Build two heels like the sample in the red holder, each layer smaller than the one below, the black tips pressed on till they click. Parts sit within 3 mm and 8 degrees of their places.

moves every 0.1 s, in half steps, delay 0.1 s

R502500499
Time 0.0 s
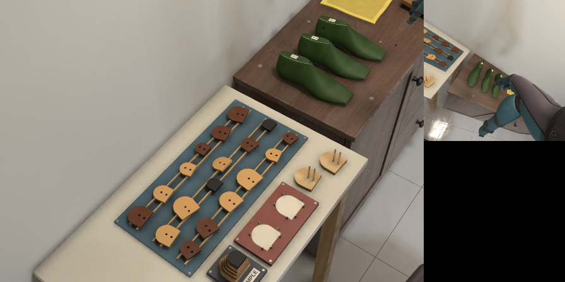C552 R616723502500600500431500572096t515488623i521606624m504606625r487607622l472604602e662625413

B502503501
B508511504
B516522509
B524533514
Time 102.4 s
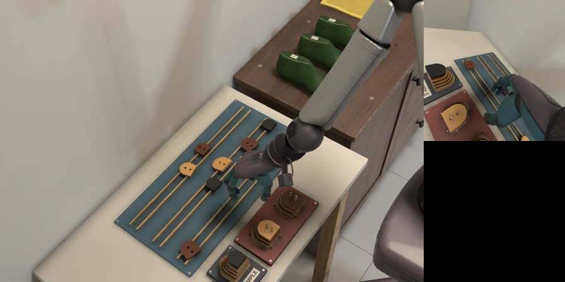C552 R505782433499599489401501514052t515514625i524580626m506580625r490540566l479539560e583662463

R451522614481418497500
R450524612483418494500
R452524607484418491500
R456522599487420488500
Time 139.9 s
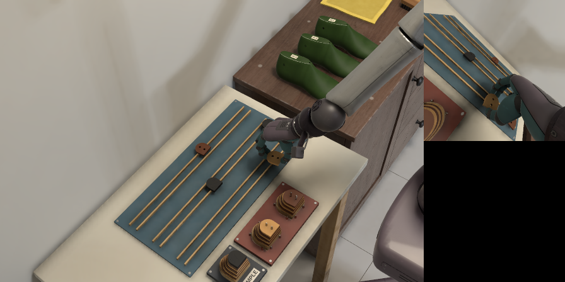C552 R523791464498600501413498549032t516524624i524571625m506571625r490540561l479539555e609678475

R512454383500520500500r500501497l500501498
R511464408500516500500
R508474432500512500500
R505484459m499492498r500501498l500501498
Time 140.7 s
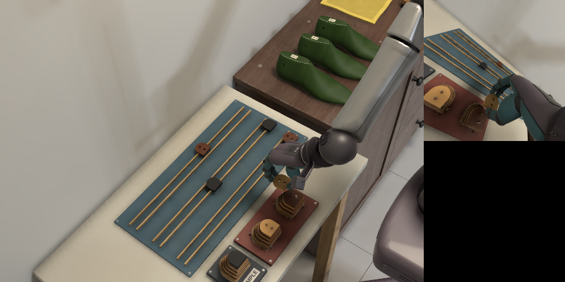C552 R525782440498600501421498562032t516524624i524571625m506571625r490542556l478541551e599676474

hold
R514498486e503508503
R526498474e504512505
R537500464
R538502461
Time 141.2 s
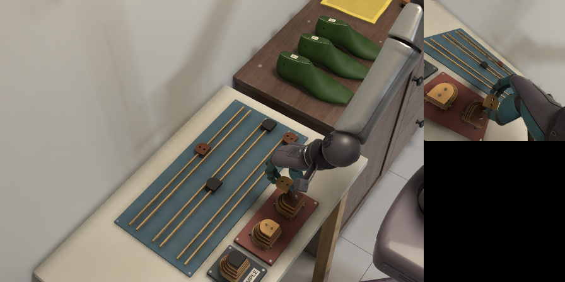C552 R527782438498600501421498561032t516524624i524571625m506571625r490543556l478541551e600677475

R529506471
R517508483
R508508493
R503510497
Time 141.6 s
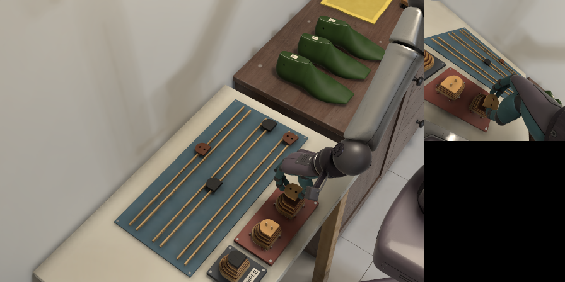C552 R532783434498600501421498561032t516524624i524571625m506571625r490543556l478541551e599679475

R502510499
R502512499
R502514499
R501516497
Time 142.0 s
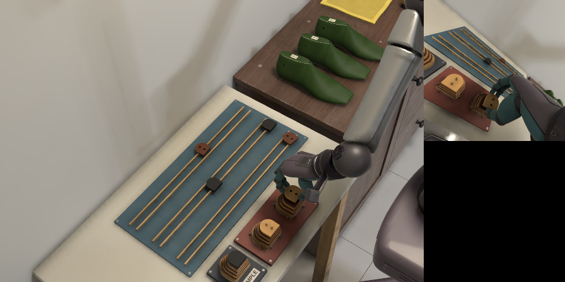C552 R532784434498600501421498561032t516524624i524571625m506571625r490543556l478541551e598681476

R501516497
R502512499
hold
hold
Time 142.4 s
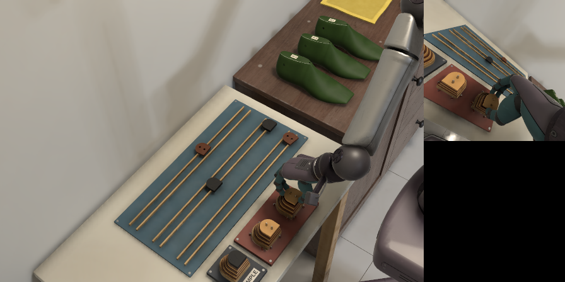C552 R532787433498600501421498561032t516524624i524571625m506571625r490543556l478541551e597684477

hold
Rt501512497i499493498m501494498
R501498497t500504499i500498499m500498499
R501496497t500499500i500501500m500501500e508502503
Rt500497500i500504500m499503500e507502501
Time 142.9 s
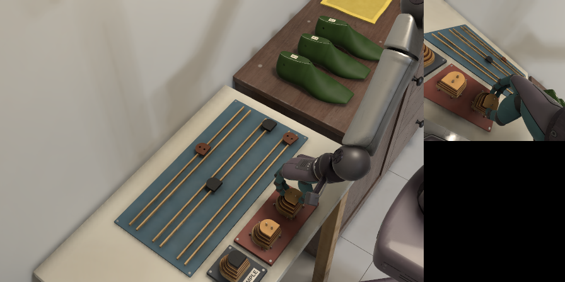C552 R532787434498600501421498561033t515523624i524571625m506571625r490543556l478541551e597684477

R502494499t500496500i500505500m500505500
R503492501t500493500i500506500m500507500r500498504l500500503
R503478507m501504500r500499503l500499503
R504468520t500497500i500502500r500498506l501498506
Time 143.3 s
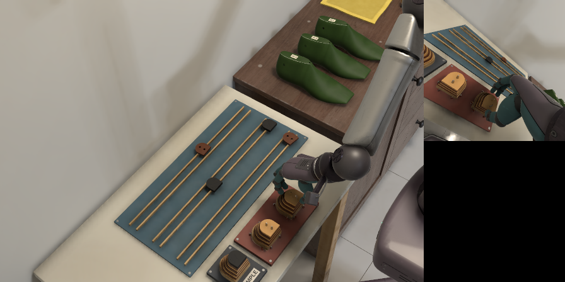C552 R532786434498600501421498561044t515518624i524577625m506577625r490543557l478541552e598684477

R504470559500504500500r500499504l500499503
R505486599500510500500r500500504l500500503e579454482
R507504637500514500500r500500502l500500502e588470484
R509516658500514500500r500500502e581484487
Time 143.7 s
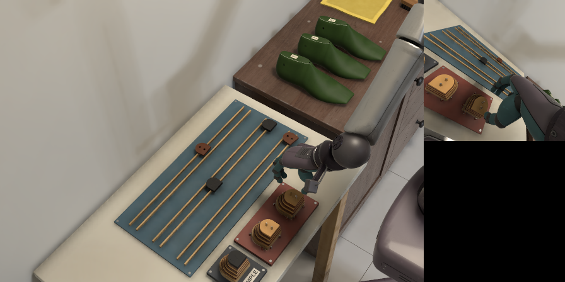C552 R532782441499600501422498563048t515515624i524579625m506578625r490541563l478540557e605676474

R511522668500514500500r500500502l501500501e564490487
R511524668501516502500r500500502l501500501e546496492
R510524662501516502500e529502497
R511524646503514501500r500499501e513508501
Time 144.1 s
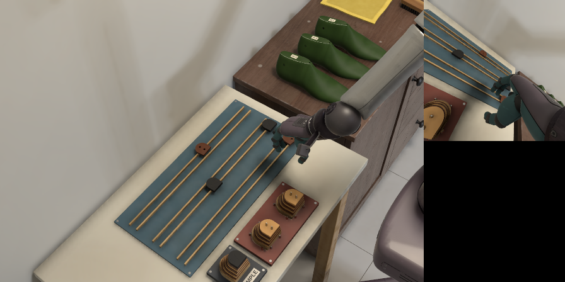C552 R533785463499600501427499568048t515515624i524579625m506578625r490541565l478540558e616674472

R507530609502510499500e504522509
R507534571502506499500
R503528535
hold
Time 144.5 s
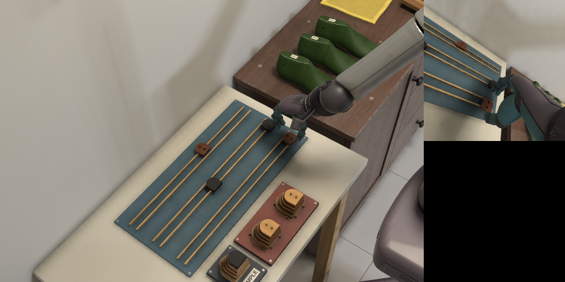C552 R534791487499600501432499573048t515515624i524579625m506578625r490540566l479540559e618676473

hold
hold
hold
hold
hold
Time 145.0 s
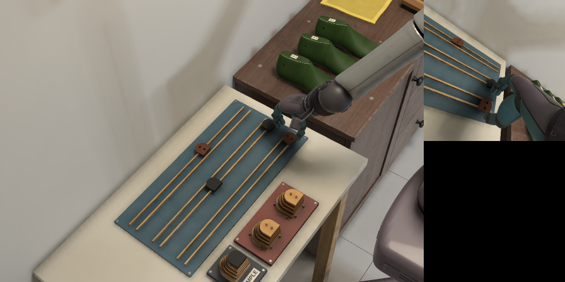C552 R534793489499600501432498574048t515515624i524579625m506578625r490540566l479540559e618679474

hold
R499498496
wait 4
R501516497
R501530497
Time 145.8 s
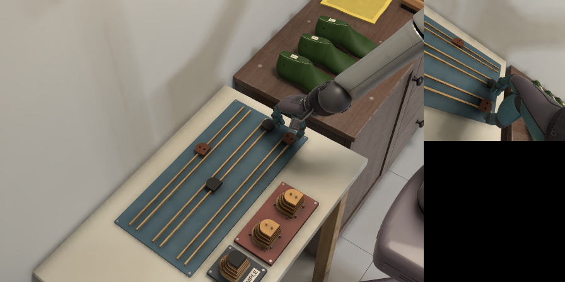C552 R534793489499600501432498574048t515515624i524579625m506578625r490540566l479540559e618679474

R502540499
R502536499
R501526497
hold
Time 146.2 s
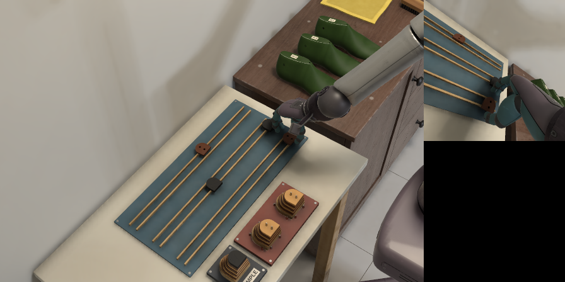C552 R534798489499600501432498574048t515515624i524579625m506578625r490540566l479540559e617684476

hold
hold
hold
Rt500512500i500488500m500488500
R501498497
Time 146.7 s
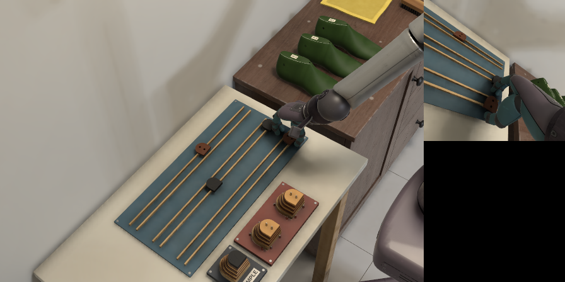C552 R534800488499600501432498574048t515515624i524579625m506578625r490540566l479540559e617686477

Rt500501500i499498500m500499500
Rt500505499i499499499m500499499r500500499
R501498497t501512497i499496499m500496498r500500497l500500498
Rt501518496i499491499m499491498
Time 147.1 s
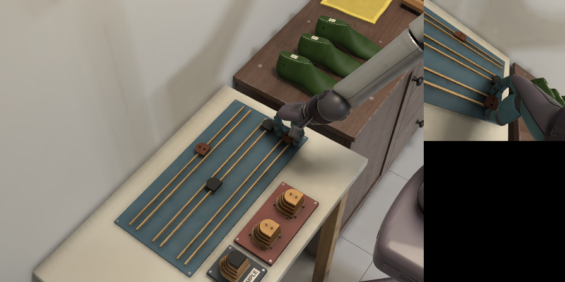C552 R534800488499600501432498574034t515522624i524571625m507572625r490540566l479540559e617686477

Ri499492499r500500497l501500497
Ri499491498m500491498r500500497
R499494498r500500497l501501498
R501490497r500500497l500500498
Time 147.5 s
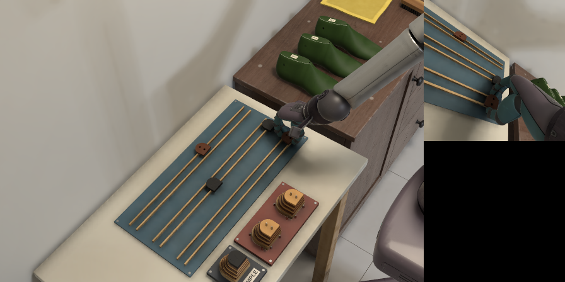C552 R534800488499600501432498574029t515525624i523570625m506570625r490540562l479540556e617686477

R499478492t501516496l500500498
R497468482r500501497l500500498e501476491
R491460450500496500500e498472490
R486458415500492500500r500501498l500501498e493476492
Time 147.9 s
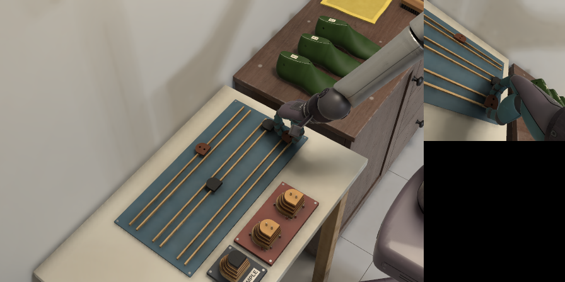C552 R534797488499600501432498574029t515525624i524569625m507570625r490540559l479540553e617683476

R481458381500488500500e481478495
R476460363500486500500e467482498
R474460353500484500500r500501499l500501499e452484500
R476460353500486500500e442488501
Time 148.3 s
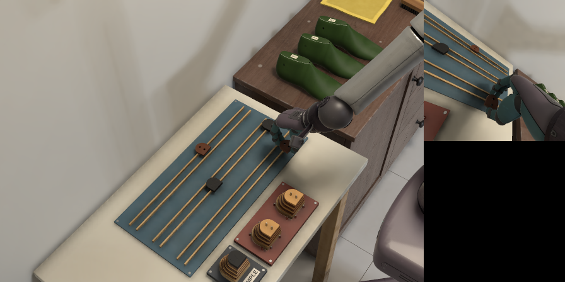C552 R531790472499600501429498570029t515525624i524569625m507570625r490541557l478541551e615680475

R476462359500486500500e434490501
R479464373500488500500r499502499e431494500
R483472399500490500500
R489478425
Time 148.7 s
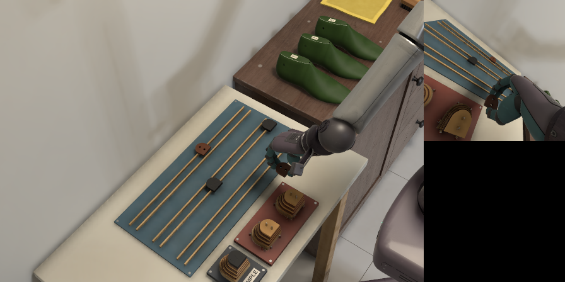C552 R527784449498600502423498564029t515525624i524569625m507570625r490542556l478542551e605678475

R495488455500496500500
hold
hold
hold
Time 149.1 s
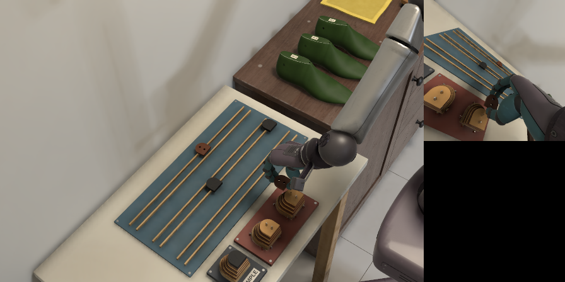C552 R525782440498600502422498562029t515525624i524569625m507570625r490543556l478542551e599678475

hold
R514498486
R526498474
R537500464500498500500e502512506
R539502463
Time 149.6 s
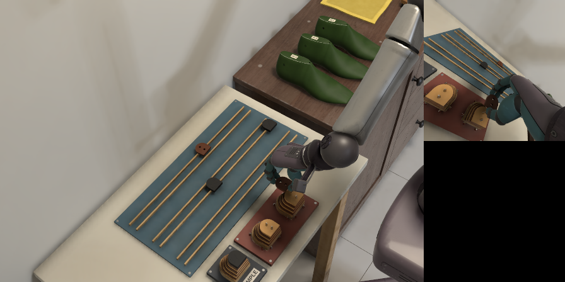C552 R527782438498600502422498562029t515525624i524569625m507570625r490543556l478542551e598678475

R529504471
R519506482
R509508490
R503510497
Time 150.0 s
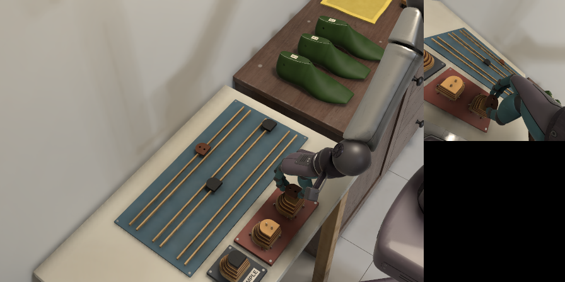C552 R532782433498600501421498561029t515525624i524569625m507570625r489543556l478542551e598680476

R502512499
R502512499
R502512499
R502510499
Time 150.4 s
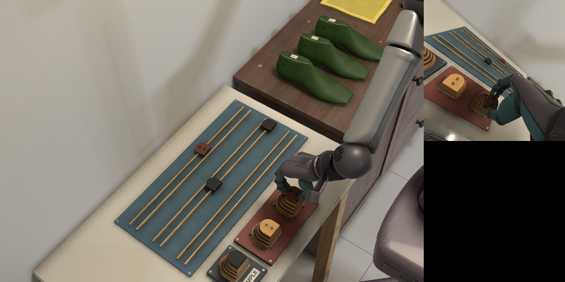C552 R532784433499600501421498561029t515525624i524569625m507570625r489543556l478542551e597682476

hold
hold
hold
R501500497
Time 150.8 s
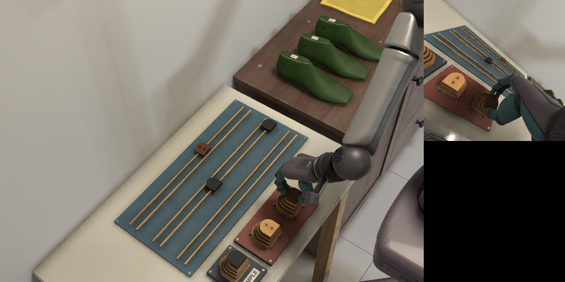C552 R532786433499600501421498561029t515525624i524569625m507570625r489543556l478542551e597683477

hold
Rt501508498i499496499m500496498
R502498499t501500500i500499500m500499500
R502496499t500498500i500502500m500502500
Rt500497500i500504500m500504500
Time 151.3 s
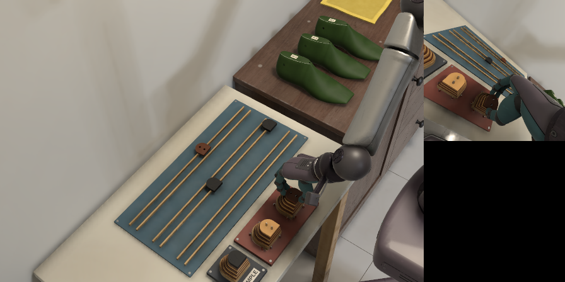C552 R532786433499600501421498561032t515523624i524570625m507570625r489543556l478542551e597683477

R502494499t500497500i500505500m500505500
Rt500497500
R500486500r500499502l500499501
R496470501t500498500r500498506l501498505e513470489
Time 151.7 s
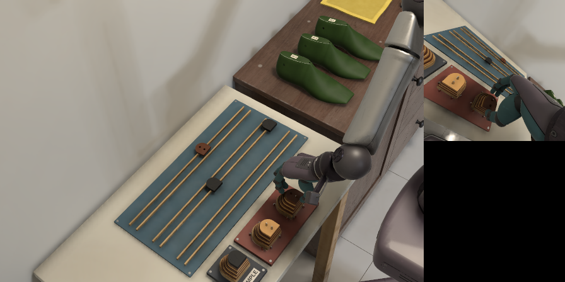C552 R532785433499600501421498561040t515520624i524575625m507575625r490543556l478542551e597682477

R484458513500510500500r500499504l500498504e509460484
R466456529500524500500r500499506l501499506e493464483
R441470552500546500500r500499505e459486488
R414492575500566500500r500498503l501499504e423516496
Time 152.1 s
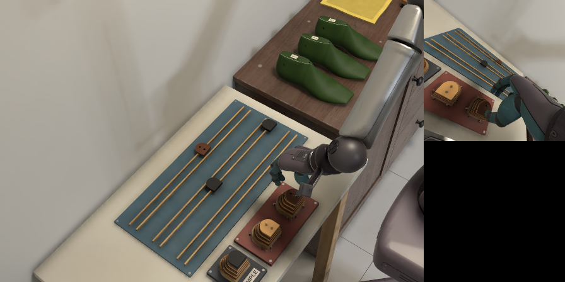C552 R529779436499600501426498567042t515519624i524575625m507575625r490541563l478539557e598677475

R392512590500582500500r500500502l500500502e397542500
R381522601500590500500r500500501l500500501e385560498
R377528603502592499500e380568492
R378528605503592501500e382572485
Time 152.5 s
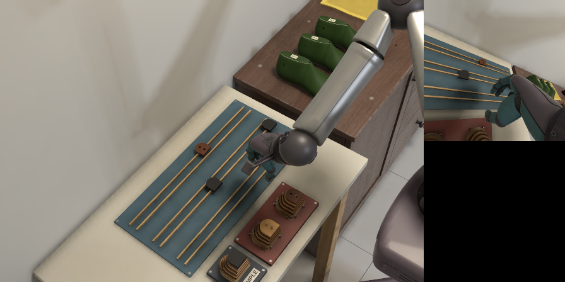C552 R511781451499600501461499592042t515519624i524575625m507575625r490540565l478539560e585682474

R378530605503592501500e381580476
R377530607503592501500
R382528603500592500500
R390526596501588502500
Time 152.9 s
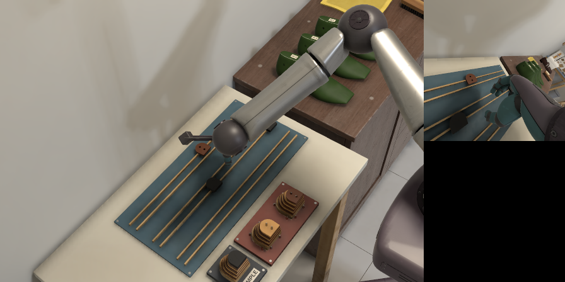C552 R491786468500600502512498599042t515519624i524575625m507575625r490540566l478539560e566694471

R414528575501572502500
R442534553503546501500
R469532532
R487522516
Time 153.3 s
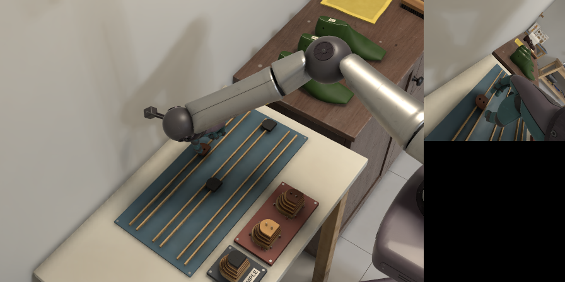C552 R477791479501600501547498588042t515519624i524575625m507575625r490540566l478539560e549706463

hold
hold
hold
hold
hold
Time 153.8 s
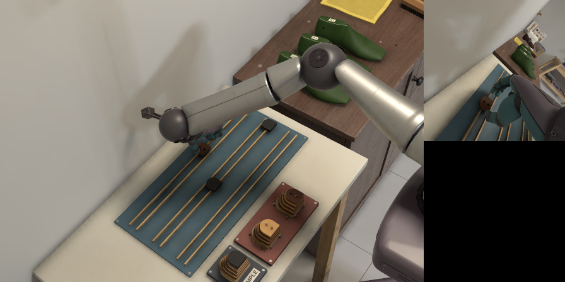C552 R476793481501600502548498587042t515519624i524575625m507575625r490540566l478539560e546709461

hold
R503498501
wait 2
R504514500
R504530500
R504540500
R503536501
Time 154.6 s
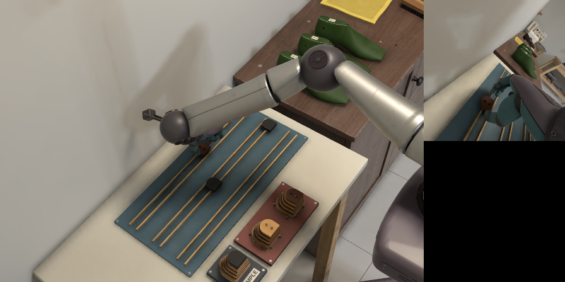C552 R476796481501600502548498587042t515519624i524575625m507575625r490540566l478539560e546710461

R503524501
hold
hold
hold
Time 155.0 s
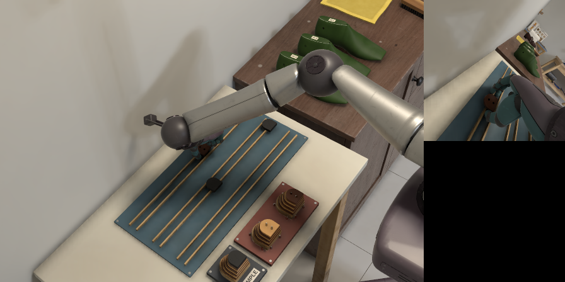C552 R476800481501600502548498587042t515519624i524575625m507575625r490540566l478539560e546713460

hold
R502498499t500505500i500495500m500495500
R501498497
Ri500495500m500495500
Rt500504500i500495500m500495500
Rt500503500i500498500m500499500
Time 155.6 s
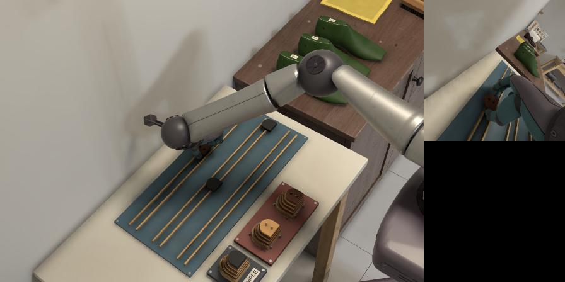C552 R476800481501600502548498587034t515522624i524571626m507571625r490540566l478539560e545713460

R502498499t501508499i499497499m500498499r500500498l501500498
R502494499t501512497i499496498m500497498r500500497
R502490499m499496498l501500497
R506476498t501511498i499493499m499494499r500500497
